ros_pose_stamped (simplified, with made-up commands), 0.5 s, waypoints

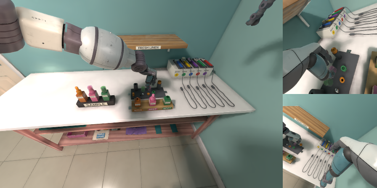R 556 -464 464, 0 0 -100, 100 0 0, 119, tips 21 -14 152, 30 130 154, 6 130 155. L 767 -125 65, 0 0 -100, -77 63 0, 31, tips 21 -32 154, 34 -83 155, 9 -83 155. Base. Head -5 45. Camera 228 -8 517, 70 -7 -71, -10 -100 0
right_pose: {position: {x: 0.5561, y: -0.4637, z: 0.4637}, orientation: {x: 0.707, y: 0.707, z: 0.000, w: 0.000}}
right_gripper: {position: 0.1190}
right_thumb: {thumb_x: 0.0213, thumb_y: -0.0136, thumb_z: 0.1519}
right_index: {index_x: 0.0299, index_y: 0.1296, index_z: 0.1536}
right_middle: {middle_x: 0.0057, middle_y: 0.1303, middle_z: 0.1545}
left_pose: {position: {x: 0.7674, y: -0.1249, z: 0.0646}, orientation: {x: 0.427, y: -0.904, z: -0.002, w: 0.000}}
left_gripper: {position: 0.0305}
left_thumb: {thumb_x: 0.0214, thumb_y: -0.0324, thumb_z: 0.1536}
left_index: {index_x: 0.0339, index_y: -0.0834, index_z: 0.1548}
left_middle: {middle_x: 0.0090, middle_y: -0.0834, middle_z: 0.1548}
base: {forward: 0.0000, left: 0.0000, turn_left: 0.000}
head: {pan: -0.096, tilt: 0.789}

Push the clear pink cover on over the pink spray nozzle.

right_pose: {position: {x: 0.5562, y: -0.4636, z: 0.4634}, orientation: {x: 0.707, y: 0.707, z: 0.000, w: 0.000}}
left_pose: {position: {x: 0.7705, y: -0.1243, z: 0.0597}, orientation: {x: 0.430, y: -0.903, z: 0.002, w: -0.002}}
left_thumb: {thumb_x: 0.0213, thumb_y: -0.0322, thumb_z: 0.1536}
left_index: {index_x: 0.0338, index_y: -0.0828, index_z: 0.1548}
left_middle: {middle_x: 0.0090, middle_y: -0.0828, middle_z: 0.1548}
base: {forward: -0.0001, left: 0.0001, turn_left: 0.000}
